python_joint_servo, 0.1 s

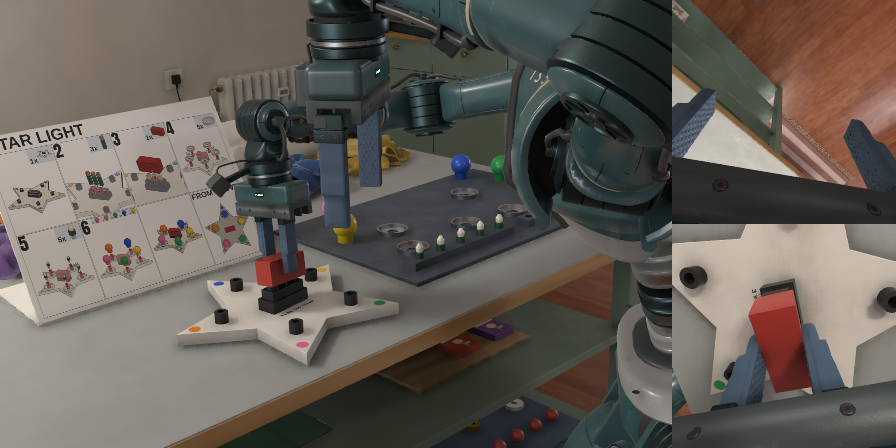R joints 73 28 -74 84 -98 94 -11, 500 -112 84, -8 10 -99, 90 -43 -12, 30. L joints 10 114 23 127 -50 100 -137, 269 318 329, 0 0 -100, 0 100 0, 110. Torso joints 414. Base. Camera 71 1070 562, 26 -91 -32, -96 -26 -5
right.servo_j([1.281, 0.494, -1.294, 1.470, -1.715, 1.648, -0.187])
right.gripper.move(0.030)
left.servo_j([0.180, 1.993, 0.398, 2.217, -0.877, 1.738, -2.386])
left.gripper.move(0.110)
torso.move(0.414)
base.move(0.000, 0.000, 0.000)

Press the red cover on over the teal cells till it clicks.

right.servo_j([1.276, 0.493, -1.297, 1.466, -1.721, 1.641, -0.189])
right.gripper.move(0.000)
